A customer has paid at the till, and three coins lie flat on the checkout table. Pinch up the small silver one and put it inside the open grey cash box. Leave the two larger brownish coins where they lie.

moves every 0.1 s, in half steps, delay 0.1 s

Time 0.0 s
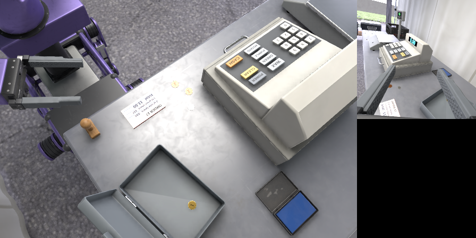C569 R453610313598518511513489402080e387525353

hold
R513506493501502504500
R530518480502504510496
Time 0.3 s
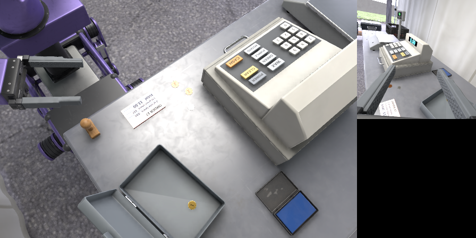C569 R454610312598518511513489401080e387525353

R554534470502506516500
R572548461503508520493
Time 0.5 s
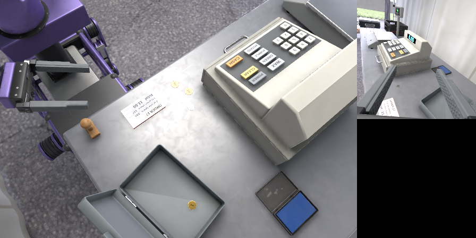C569 R458613310597522510512491401076e389526352

R583556462504510524500
R586560465503512526494
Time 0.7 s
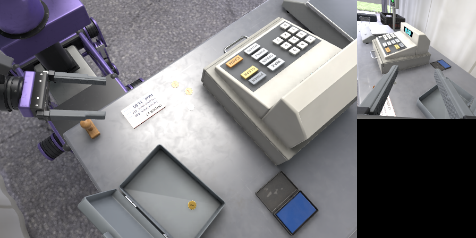C569 R466618306595529507510493401069e392527350

R587562476503512526500
R585566484503512526493
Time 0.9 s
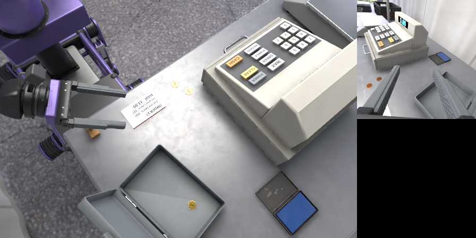C569 R476624302592538504506495400063e396529347

R583570495503512526500
R582572504503512526493
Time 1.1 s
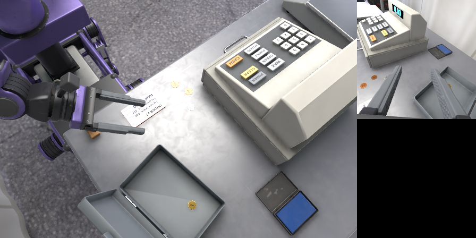C569 R485632301588547501503496400056e401530345

R576576515505512526500
R571576527505512526494
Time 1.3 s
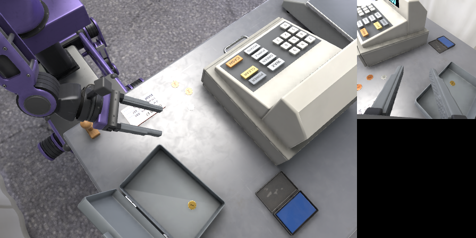C569 R494639302584555498499498400049e406533343

R564578539503512526500
R556576548503510526500
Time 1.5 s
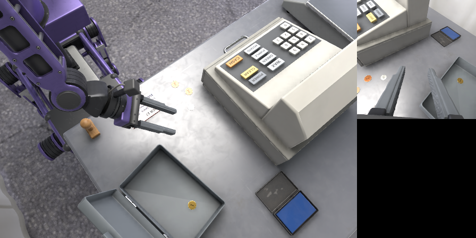C569 R501648306578562496495500400043e413536342

R547576556503510526500
R541576562503512526500
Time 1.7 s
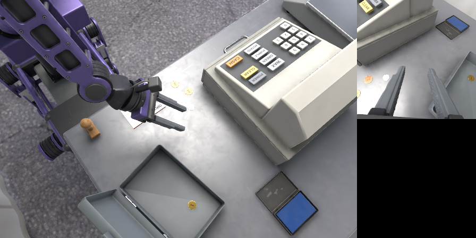C569 R507656311571570494491500400043e419538342

R532578568503512526500
R524578568504510524500
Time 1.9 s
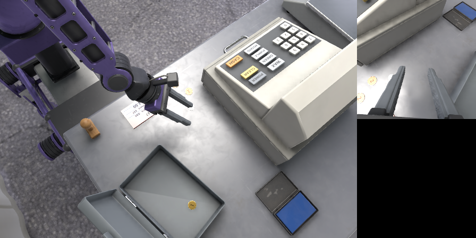C569 R511665318564577492487500401043e427541344

R516574562504510522500
R511566551503508520500
